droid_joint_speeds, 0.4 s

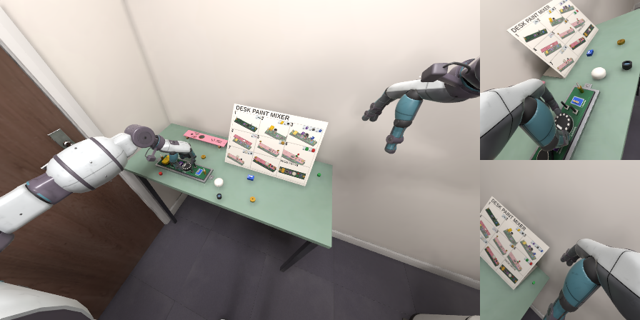R joints 78 67 -35 128 -116 92 -132, 615 -319 371, 0 0 -100, 100 0 0, 119, tips 21 -14 152, 30 130 154, 6 130 155. L joints 46 61 -32 102 78 -56 -26, 665 359 42, 1 0 -100, -69 73 -1, 24, tips 22 -27 153, 22 -87 154, 9 -55 79. Torso joints 483. Base. Head 9 48. Camera 190 12 646, 67 11 -74, 16 -99 0

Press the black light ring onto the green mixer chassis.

[0.01, -0.01, 0.00, 0.00, 0.00, 0.01, 0.00, 0.00, 0.000, 0.000, 0.000, 0.000, 0.000, 0.000, 0.000, 0.000, 0.000, -0.01, -0.02, -0.01, -0.03, -0.01, 0.02, -0.03, 0.91, 0.000, 0.000, 0.000, 0.000, 0.000, 0.000, 0.000, -0.003, -0.003, -0.001, 0.000, 0.000, 0.000, 0.00, 0.00]
